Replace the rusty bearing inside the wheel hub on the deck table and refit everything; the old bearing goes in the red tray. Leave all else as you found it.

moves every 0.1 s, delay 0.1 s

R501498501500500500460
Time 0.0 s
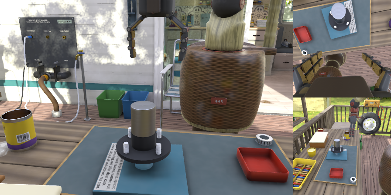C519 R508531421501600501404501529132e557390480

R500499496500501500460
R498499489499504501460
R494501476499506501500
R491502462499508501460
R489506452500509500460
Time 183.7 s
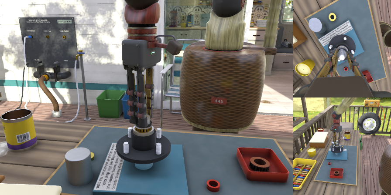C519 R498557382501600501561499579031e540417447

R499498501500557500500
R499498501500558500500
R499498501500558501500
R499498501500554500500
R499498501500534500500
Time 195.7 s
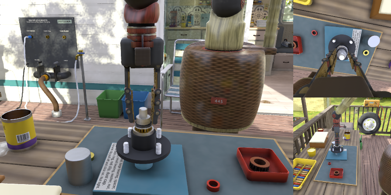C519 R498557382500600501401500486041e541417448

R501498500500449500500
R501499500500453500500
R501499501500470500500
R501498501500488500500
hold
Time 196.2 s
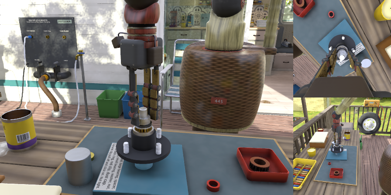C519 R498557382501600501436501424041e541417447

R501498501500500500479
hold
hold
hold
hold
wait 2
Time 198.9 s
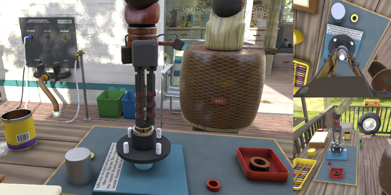C519 R498557382501600501482499598032e541417447

R498499501500556501500
R498499502499558501500
R500499501499557501500
R499499501500557500500
R499499503500556500500
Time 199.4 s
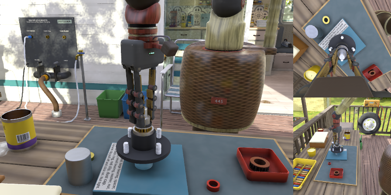C519 R498557382501600500571499570032e541417447

R499499503500555500500
R499499501500546501500
R499499502500538500500
R500499503500533500500
R501499503500530500500
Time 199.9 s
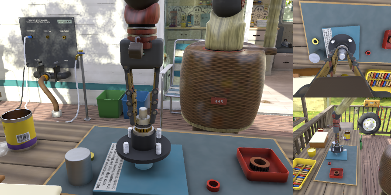C519 R498557382501600500599499485032e540417448

R500499502501520501500
Re497500493
R499499500500503500500
hold
hold
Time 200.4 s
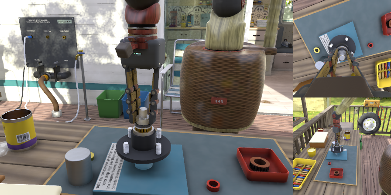C519 R498557382501600501591500460031e540417447

R499499501500502500513
hold
hold
hold
hold
hold
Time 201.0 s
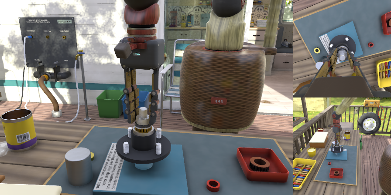C519 R498557382501600501591500458037e540417447

hold
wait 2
R501498500
R502498500
hold
R502498501
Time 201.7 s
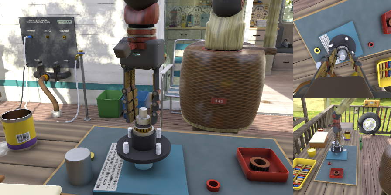C519 R498557382501600501591500458044e540417447

hold
hold
R501493501500495500500
R501487501500490500500
R501477501499486500500
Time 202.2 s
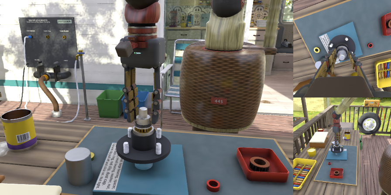C519 R498557382501600501592500460044e541416447

R499470502499483500507
R491465504500482500500
R480468507501482500500
R465481511501482500500
R453497515500481500500
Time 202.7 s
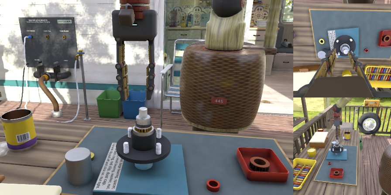C519 R494543384501600500599499489045e542410453

R449514517500482500500
R450523516500482500500
R457533514500482501500
R464541512500481501500
R473547509500482501500
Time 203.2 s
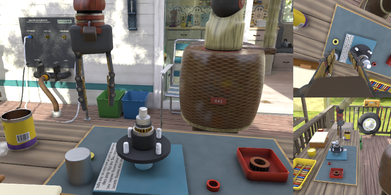C519 R469550390502600501598498522052e527419453

R479551507499482501500
R486552505499482502500
R492549504500482502500
R497537502500484501500
R501524501499487501500
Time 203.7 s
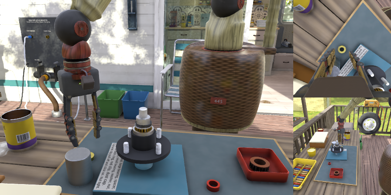C519 R458579394501600501583498555051e515438448

R502510500499493501500
hold
hold
hold
R501508501
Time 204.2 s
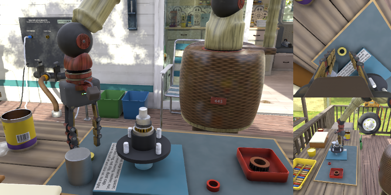C519 R458584394501600500578499562051e514442447

R500516500
R501518501
R500511500
R501504501
R502500501
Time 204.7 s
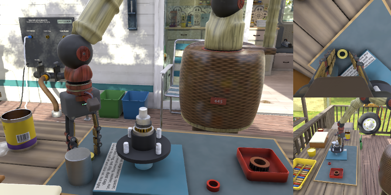C519 R458590394501600501578499562052e512447445

hold
R501498501500500500480
hold
hold
hold
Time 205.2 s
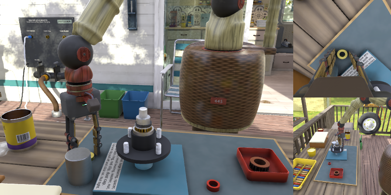C519 R458591394501600500578499562051e512447445

hold
R502498500
hold
hold
R501498501
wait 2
R501493501
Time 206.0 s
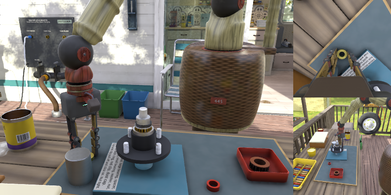C519 R458591394501600500578499562036e512447445

R501486501500499500500
R501471500500495500500
R502458500500491500500
R504448499500487501500
R508445500500484500500
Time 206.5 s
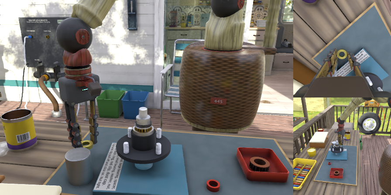C519 R458578394501600500572499569036e514440447

R511444498500483500500
R514445496501483499500
R519447495501483499500
R525449493500482500500
R533455491500482500500
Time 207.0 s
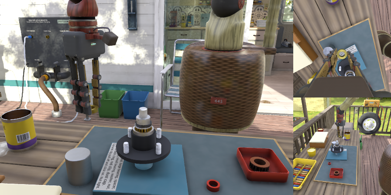C519 R465551392500600500548500588036e524422453

R540463489501483499500
R547476487501483499500
R551489486500483499500
R549503486500483499500
R543512488500483499500
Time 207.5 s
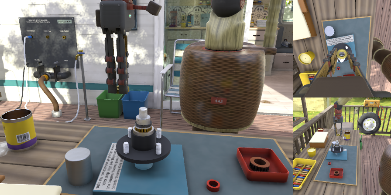C519 R487538385500600500518500598036e539410455

R529516492500485500500
R516513497500489500500
R506507500499494499500
hold
hold
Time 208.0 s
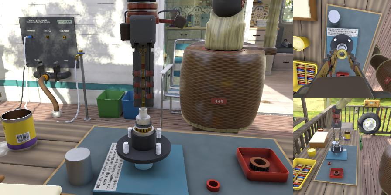C519 R498545382501600500498500600036e543411452

hold
R500502501
R500506500
R500508501
R501508501
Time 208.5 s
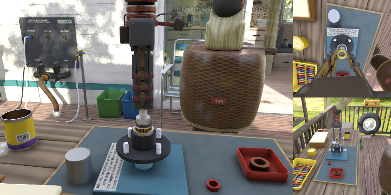C519 R498547382501600500498500600036e543411451

R501509501
R501511501
R501511501
R501510501
hold
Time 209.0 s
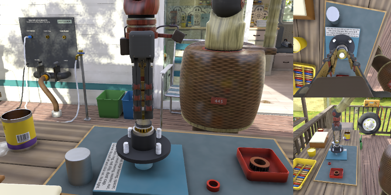C519 R498553383501600500498500600036e541414449

R501502501
hold
hold
R501500501500499501512
R501498501
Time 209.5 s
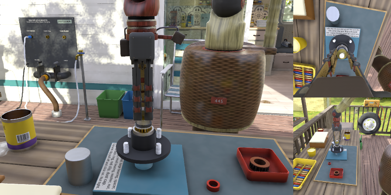C519 R498553382501600500498500600036e541415449

R501498501500500500500
hold
hold
hold
hold
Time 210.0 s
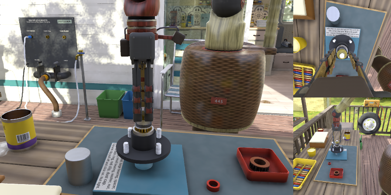C519 R498553382501600501498499600048e541415449

hold
R501488501500495500500
R502476500500490500495
R507468497499486501500
R517470494500483500500
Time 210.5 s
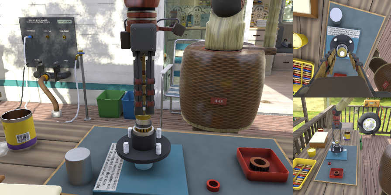C519 R498547382501600500488500599048e542412450

R531484487500482500500
R543502480501482500500
R548519478501481500500
R546527479500481500500
R542533482499482499500
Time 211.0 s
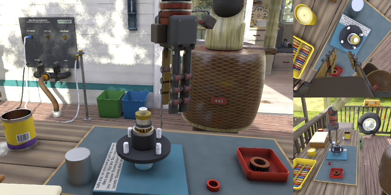C519 R517547374500600501456499590043e551410448

R539537484499482499500
R535542485499482499500
R531546486499482500500
R523548489499482500500
R517547494499482500500
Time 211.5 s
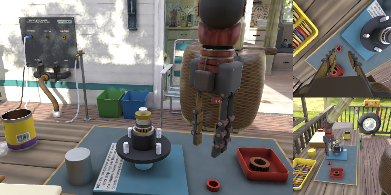C519 R535569365500600501430499571043e558421435

R509536497499484499500
R503523500499487499500
R499510501499493500500
R499502502
hold
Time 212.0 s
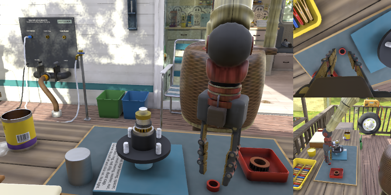C519 R539583364500600501416500554043e558432428

hold
hold
hold
R498499501
hold
hold
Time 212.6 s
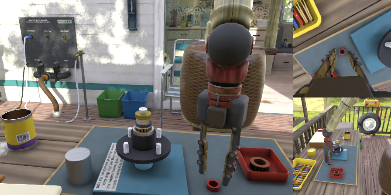C519 R539583364500600501416500554043e558432428

R499498502
hold
hold
R499508501
R499517501
R500519502
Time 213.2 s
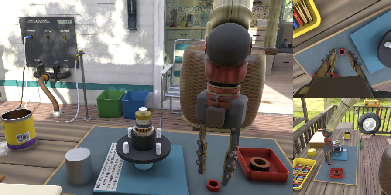C519 R538584364500600500416500554043e558433427

R499512500
R500505501
hold
hold
R499498501500500500475
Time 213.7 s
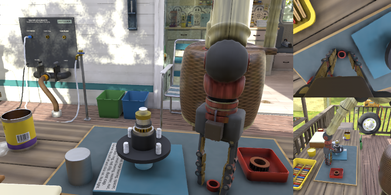C519 R538591364500600501416500554043e557438425

hold
hold
hold
hold
hold
